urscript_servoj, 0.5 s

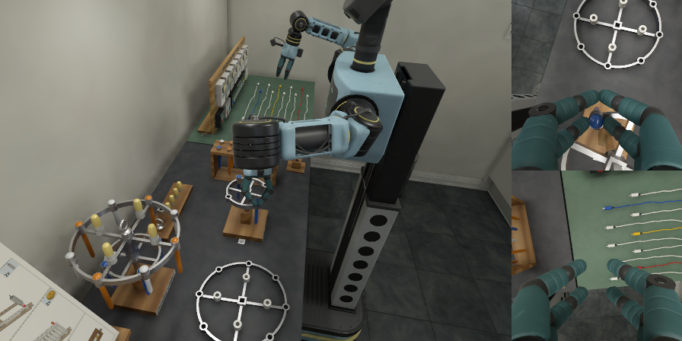R joints 96 117 -76 132 -83 96 -68, 302 -441 351, 20 -2 -98, -10 -100 0, 22, tips 18 -19 131, 19 19 131, -19 19 131, -19 -19 131. L joints 105 43 -123 132 -92 89 102, 299 216 192, -12 40 -91, 97 26 -1, 0, tips 19 9 128, 19 -5 127, -19 -15 130, -19 15 130. Torso joints 753. Base. Camera 215 909 854, 11 -78 -61, -98 -17 4
servoj([1.6810, 2.0392, -1.3254, 2.3093, -1.4484, 1.6708, -1.1941]) # right
rq_move(205) # right
set_thumb([0.018, -0.019, 0.131]) # right
set_index([0.019, 0.019, 0.131]) # right
set_middle([-0.019, 0.019, 0.131]) # right
set_ring([-0.019, -0.019, 0.131]) # right
servoj([1.8263, 0.7437, -2.1461, 2.3035, -1.5990, 1.5620, 1.7726]) # left
rq_move(255) # left
set_thumb([0.019, 0.009, 0.128]) # left
set_index([0.019, -0.005, 0.127]) # left
set_middle([-0.019, -0.015, 0.130]) # left
set_ring([-0.019, 0.015, 0.130]) # left
set_torso([0.753])
set_base([0.000, 0.000, 0.0000])

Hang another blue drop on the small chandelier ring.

servoj([1.8217, 0.7444, -2.1493, 2.3040, -1.6072, 1.5566, 1.7742]) # left
rq_move(250) # left
set_thumb([0.019, 0.013, 0.129]) # left
set_index([0.019, -0.009, 0.128]) # left
set_middle([-0.019, -0.010, 0.128]) # left
set_ring([-0.019, 0.009, 0.128]) # left
